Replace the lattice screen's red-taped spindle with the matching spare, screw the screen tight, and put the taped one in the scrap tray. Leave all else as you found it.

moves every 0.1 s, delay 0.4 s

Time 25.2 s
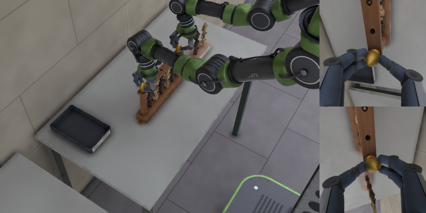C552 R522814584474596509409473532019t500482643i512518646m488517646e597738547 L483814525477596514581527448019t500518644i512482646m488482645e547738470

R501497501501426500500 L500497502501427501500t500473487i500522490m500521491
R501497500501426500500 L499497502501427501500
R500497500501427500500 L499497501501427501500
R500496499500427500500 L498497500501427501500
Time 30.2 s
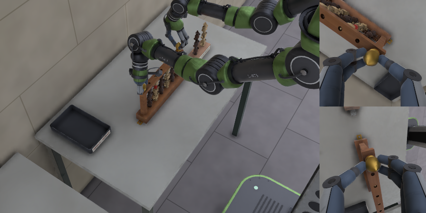C552 R521812585521596484576473441019t500481644i512517646m488517645e600741545 L483814524503596526489526404020t500518645i512480647m488481646e547738470

L503497499501494500500t500481492i500518493
L503497499501481500500t500480491m500516494
L504497499501466500500t500479491i500519493
L505497500500452500500
L505497500500443500500
L505497500500440500500t500478490m500517493
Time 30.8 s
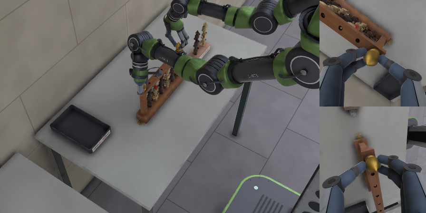C552 R521812585521596484576473441019t500481644i512517646m488516645e600741545 L483814524501596527497527404020t500518645i512481646m488481646e547739470

L504498501500439500500
L504499501500438500500
L503498501500438500500
L503497501501438500500
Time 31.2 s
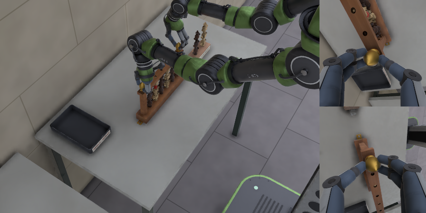C552 R521812585521596484576473441019t500481644i512517646m488516645e600741545 L483814525485596522554527420020t500518645i512481646m488481646e547738470

L502496501501442500500
L502496501501450500500
L502496500500464500500
L501497499500480500500
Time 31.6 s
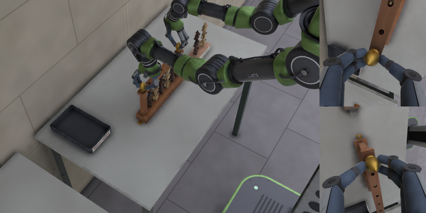C552 R521812585521596484576473441019t500481644i512517646m488516645e600741545 L484813525474596505594527479020t500518645i512481646m488482646e547738470

hold
hold
hold
R503490498500500501500 L502490498501500501500
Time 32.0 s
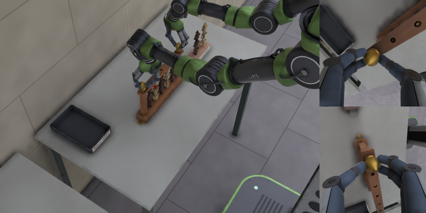C552 R521812585521596484576473441019t500481644i512517646m488516645e600741545 L484813526474596493593527525020t500518645i512481646m488482646e547739469

R505483497501500502500 L504483496503500503500
R515482493504501507500 L512483489506498507500
R526487487506501512500 L521489480509496511500
R539496480506502513500 L532498472510494511500
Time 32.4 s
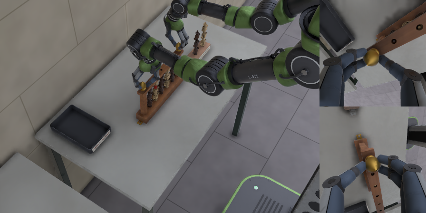C552 R521812585521596484576473441019t500481644i512517645m488516645e601741545 L484812526474596493593527527020t500518645i512481646m488482646e547739469

R548505475505502511500 L540507465509492509500
R550518473502503506500 L543519464505491504500
R546531473499502500500 L542532468501491499500
R540541475497502495500 L538541474497491495500
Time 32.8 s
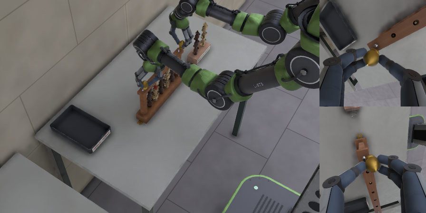C552 R530807580508599490578488439019t500481644i512517645m488516645e615754538 L491808519463593501587534535020t500518645i512481646m488482646e560753458

R536547477496502492500 L536547477495492492500
R534548478495502491500 L534546478494492491500
R532545478495501491500 L534544478494493491500
R528537481496501492500 L529536481494494493500
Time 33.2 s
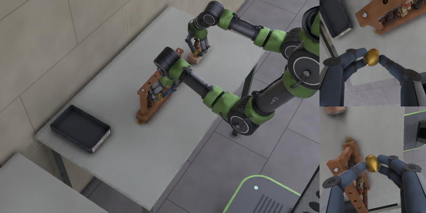C552 R544816572506599489577489437019t500481644i512517645m488516645e632763530 L504817509463593499583534544020t500518645i512481646m488482646e575763445

R522527485497500494500 L523527486495495494500
R514517491498500496500 L514516492
R507509495 L508508496
hold
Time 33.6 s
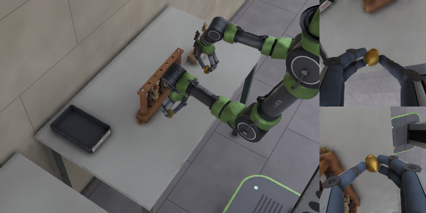C552 R555832565516597484574477436019t500481644i512517645m488516645e638765527 L515833502474596489583528549020t500518645i512481646m488482646e580765441

hold
hold
hold
hold
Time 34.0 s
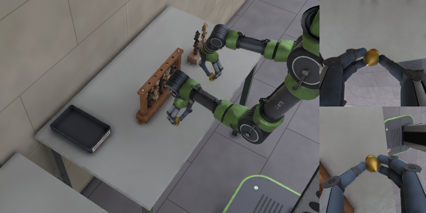C552 R559837563520596482573473437019t500481644i512517645m488516645e639765526 L519838500477596486582527550020t500518645i512481646m488482646e581765441

L500499499
R500500500
R499501501 L499500499
hold
hold
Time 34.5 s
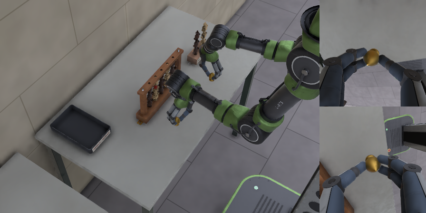C552 R559837562520596482573473437019t500481644i512517645m488516645e639765526 L519838500477596486582527550020t500518645i512481646m488482646e581765441

L501499500t500479491i500520492m500518493
hold
hold
R501502499 L501502499
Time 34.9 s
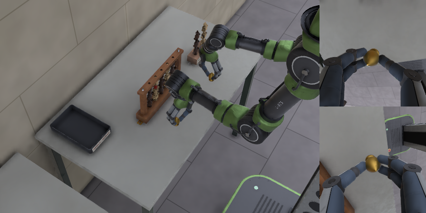C552 R558838563520596482573473437019t500481644i512517645m488516645e638765526 L519838499477596486582527550020t500518645i512481646m488482646e581765441

R501508499e499509500 L501508499e498508502
R501517499e498517500 L501517499e498517502
R501525499e498524501 L501526500e498523502
R501528500e498525501 L501529500e498524502
R500528500e498524501 L501528500e498524502
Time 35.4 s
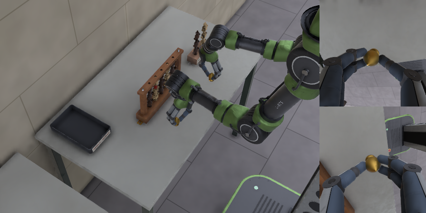C552 R559839563520596482573473437019t500481644i512517645m488516645e638766526 L519839499477596486582527550020t500518645i512481646m488482646e581765441

R501525500e498524501 L501525499e498524501
R501523499e498524500 L501522499e498524501
R501523499e499524500 L501522499e498524501
R501523499e498524501 L501523499e498524501
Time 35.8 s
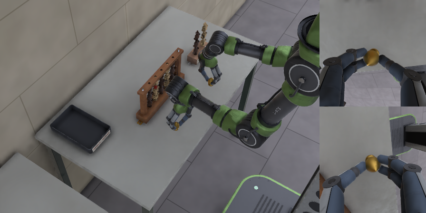C552 R559848563520596482573473437019t500481644i512517645m488516645e638774526 L519849500477596486582527550020t500518645i512481646m488482646e580774441

R501523499e499524501 L501523499e498524502
R501519500e499524500 L500520500e499524501
R501513500e500521500 L500513500e499521501
hold
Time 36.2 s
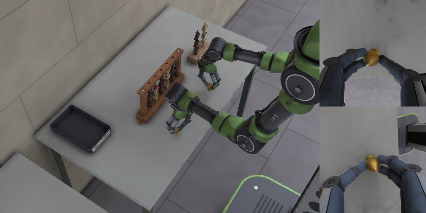C552 R559857563520596482573473437019t500481644i512517645m488516645e638783526 L519857499477596486582527550020t500518645i512481646m488482646e580782441

hold
hold
hold
hold
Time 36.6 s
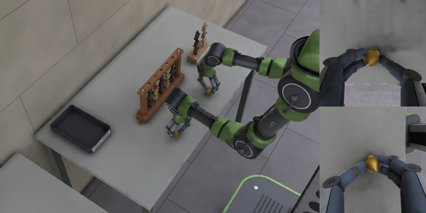C552 R559863563520596482573473437019t500481644i512517645m488516645e639790526 L519863500477596486582527550020t500518645i512481646m488482646e581790441

hold
Rt500513496i500489496m500490497 Lt500489496i500510497m500509497
Rt500501500i500499500m500499500 Lt500501500i500501500m500501500
Rt500499500i500501500m500501500 Lt500501500i500499500m500499500
Rt500498500i500503500m500503500 Lt500502500i500497500m500497500
Rt500497500i500503500m500503500 Lt500502500i500496500m500496500
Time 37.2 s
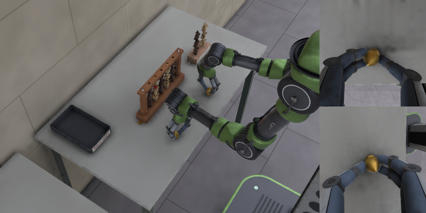C552 R559863563520596482573473437019t500481644i512517645m488516645e638790526 L519863500477596486582527550020t500518645i512481646m488482646e580790441

Rt500492500i500509500m500509500 Lt500508500i500492500m500491500
Rt500491500i500510500m500510500 Lt500510500i500491500m500491500
Rt500494500 Lt500508500i500494500
hold
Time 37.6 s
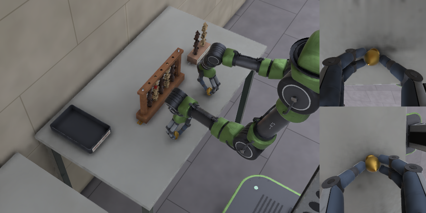C552 R559862563520596482573473437024t500478645i512519646m488519646e638790526 L519863500477596486582527550025t500521645i512479647m488479646e580790441

Ri500502501m500502501
L501499499
R500499499t500499500
R501494499501500501500 L501497499501502502500
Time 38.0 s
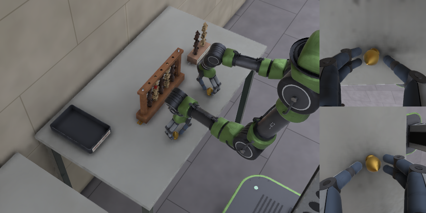C552 R559863563520596482573473437042t500470645i512529646m488529646e638790526 L519863500477596486582527550043t500530645i512470647m488471646e580790441

R501487499502500503500 L502493499504506505500
R501476499504499507500 L503488498508514510500
R500463499506499510500 L503482497512523516500
R496453499507498512500 L502475497514533522500
R488447501507497512500 L501468498514543527500
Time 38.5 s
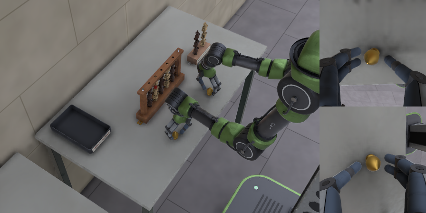C552 R559861563519597483573475436044t500469645i512530647m488530647e640790526 L519862500475596488583528549044t500531645i512470647m488470646e582790440

R479445502507497512500 L499463501513550531500
R472446504507497511500 L495462506510554533500
R468447504506497510500 L491462511506556534500
R467448504506496509500 L488462515502557534500
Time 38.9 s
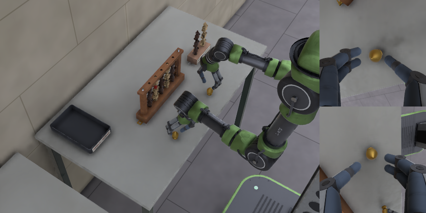C552 R557846563506599491577490437044t500469645i512530647m488530647e646792522 L519854499453587516587543523044t500531645i512470647m488470646e594793429

R465449505505496508500 L487463517499557535500
R463452506505497507500 L486463518496556535500
R457460509503497504500 L486464519493555536500
R450472512502497500500 L486464519490555537500
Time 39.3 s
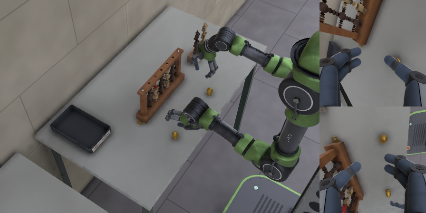C552 R546827564493600499580505440044t500469645i512530647m488530647e642791524 L516840504448563558562574475044t500531645i512470647m488470646e602793422

R447486514500498495500 L486465519487554537500
R450498514499498491500 L485466519485553537500
R460508512498499491500 L485469520482552536500
R473516508498499493500 L485473522480552536500
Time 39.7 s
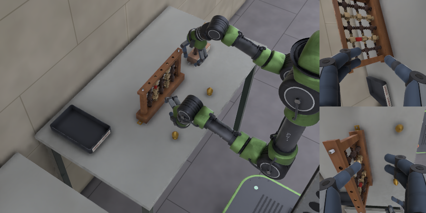C552 R531813567488599503582511443044t500469645i512530647m488530647e629787528 L511827511473550582498585447044t500531645i512470647m488470646e597793426

R486521504 L484477524477552535500
R495522502 L483481526475552534500
R500517501500500500500t500508501i500491500m500491500 L481486528472551532500
R501510500t500511501i500487500m500488500 L480492530470551529500
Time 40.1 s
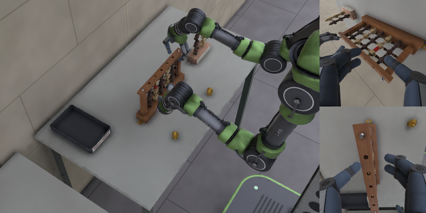C552 R515815572499600500583501445044t500469645i512530647m488530647e611778534 L505816518502562578432558456044t500531645i512470647m488470646e585792434

Rt500508501i500492500m500492500 L479497530468549527500
Rt500509497i500492498m500492498 L480501529468547524500
Rt500518493i500486495m500486495 L484507525471541520500
Rt500519491i500485494m500484494 L488515520477532515500
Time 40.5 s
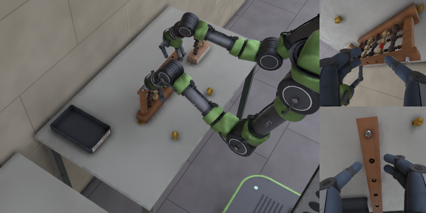C552 R514821572500600500583500445032t500475646i512524647m488524647e609777534 L499812527514587547401516499044t500531645i512470647m488470646e572786448

Rt500519492i500484494m500483494 L492521512485522510500
Rt500521491i500482493m500482493 L497523506492512506500
Rt500522490i500481492m500480492 L499518501t500492500i500509500m500508500
Rt500523489i500480492 L501511499t500488500i500512500m500511500
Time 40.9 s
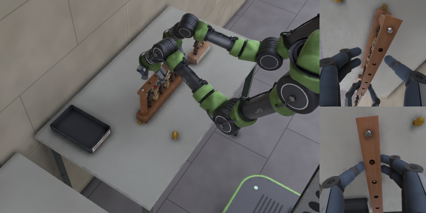C552 R513822572500600500583500445024t500479645i512520646m488521646e610777534 L492815536505600507411501546044t500531645i512470647m488470646e563778462

Rm500479492 L501504499m500511500
Rt500524489i500480492 Lt500492498i500507498m500506499
Rt500525488i500479491m500478491 Lt500483493i500513495m500511496
Rt500526488i500478491m500477491 Lt500475488i500519492m500518493
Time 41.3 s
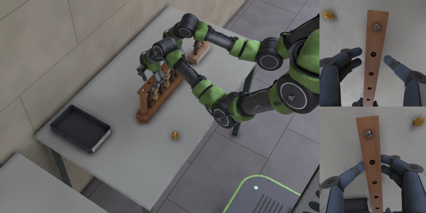C552 R513822572500600500583500445024t500479644i512520646m488520646e610777534 L490821537500600500417500555032t500525645i512476647m488475646e563777464

Lt500477489m500517493
Lt500475489i500522492m500520493
Lt500474488i500523491m500521492
hold
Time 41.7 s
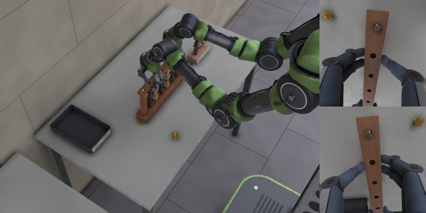C552 R513822572500600500583500445024t500480644i512520646m488520646e610777534 L490822537500600500416500555024t500521645i512479646m488479646e563777464

hold
R501494500499500498500 L501494499499500498500
R501489500498500497500 L501489499498500497500
R501485500 L501485499
R501484499 L501483499499500499500
R501483499500500499500 L501482499
R502481499 L502481499
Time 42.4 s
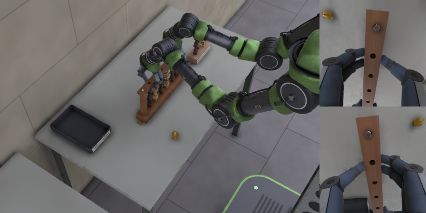C552 R513820572501600499583498445024t500480644i512520646m488520646e609776534 L490821537502600499416502555024t500520644i512480646m488480646e562776465

R507476496 L507476495
R515472490 L515472490
R530478479 L530478480
R544490470 L544490471
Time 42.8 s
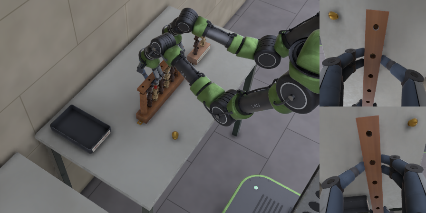C552 R514814572503600498583497445024t500480644i512520646m488520646e607775535 L491814537503600498416504555024t500520644i512480646m488480646e561775466

R551509466 L551508466
R548525468 L548524468
R534544477 L534543478
R518557488 L519557488
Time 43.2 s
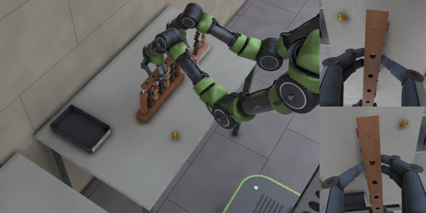C552 R522808567503600499583497445024t500480644i512520646m488520646e613779532 L499808532503600498416503555024t500520644i512480646m488480646e567780461

R507566496 L507566496
R502568499 L502569499
R501568499 L501568499
R501566499 L502566498
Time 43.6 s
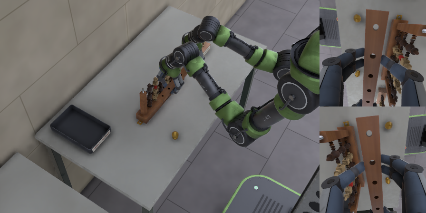C552 R535820558503600499583497445024t500480644i512520646m488520646e628787526 L512820523503600498416503555024t500520644i512480646m488480646e578787450

R502562499t500525489m500477490 L502561498
R502555499 L502555499
R501542499 L501542500
R501530500 L501531500
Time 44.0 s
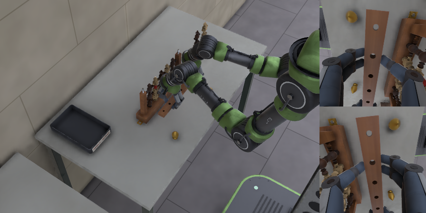C552 R535845558504600498583496445024t500480644i512520646m488520646e631788525 L512845523503600498416504555024t500520644i512480646m488480646e580788447

R500521500 L501521500
R501516499 L501516499
R501510499 L501510499
hold
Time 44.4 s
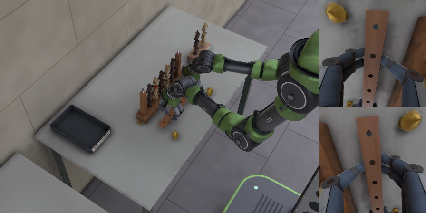C552 R535862558504600498583496445024t500480644i512520646m488520646e630788525 L513862523503600498416504555024t500520644i512480646m488480646e579788449

L501501499500500500500
hold
hold
Rt500513496i500488496m500487496 Lt500487495i500512496m500511496
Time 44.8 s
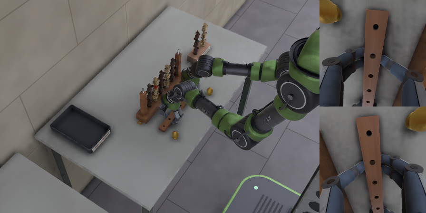C552 R535866558503600498583497445024t500480644i512520646m488520646e629787526 L513866523503600498416503555024t500520644i512480646m488480646e579788449

Rt500499500i500499500m500499500 Lt500501500i500501500m500501500
Rt500498500i500501500m500501500 Lt500502500i500499500m500499500
Rt500497500i500502500m500502500 Lt500503500i500498500m500498500
Rt500497500i500503499m500503499 L500500500t500504501i500497500m500497500
Rt500493501i500506500m500506500 Lt500507501i500494500m500494500
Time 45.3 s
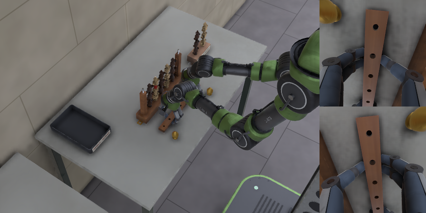C552 R535866558503600498583497445025t500479644i512521646m488521647e629787526 L513866523503600498416504555025t500521644i512479647m488479646e579788449

Rt500491501i500506500m500507500 Lt500509501i500493500
Rt500489502m500505500 Lt500510502i500496500
Rt500490502m500502500 Lt500510502
Rt500491502 Lt500508502
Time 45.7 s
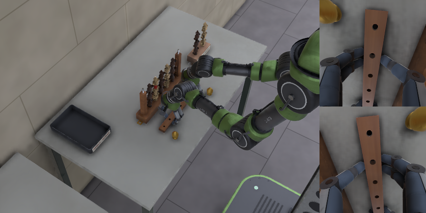C552 R535866558503600498583497445031t500477644i512525646m488525646e629787526 L513866523503600498416504555031t500523644i512475647m488475646e579788449

Lt500507501
hold
R501499500498502501500 L500496499
R501496501496507504500 L500487499t500504501
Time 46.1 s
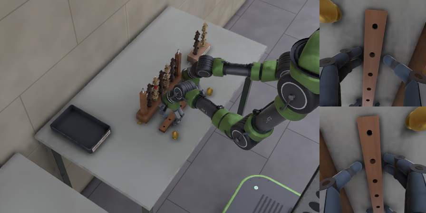C552 R535866558503600499583497445043t500469645i512529646m488529646e629787526 L513866523503600498416503555042t500531645i512471647m488471646e579788449

R502490501492515509500t500497501 L500476500t500500501
R503482501487523514500t500500501 L501465500t500496500
R505474501482532518500t500505499 L502458501501500500500t500495499
R506468502476540522500t500506499 L502455502502500499500t500496499
R508466505471547522500 L501454503503500499500
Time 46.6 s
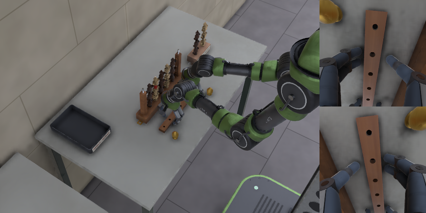C552 R535865558500600496581498441048t500464646i512529646m488529646e631788525 L512864523503600498416504555048t500536646i512471647m488471646e579788449

R510466508467552521500 L499454504503500499500
R513469512465555516500 L499454505504500499500
R516473516464556511500 L499454506504500498500
R520476519464557507500 L499454507505500498500
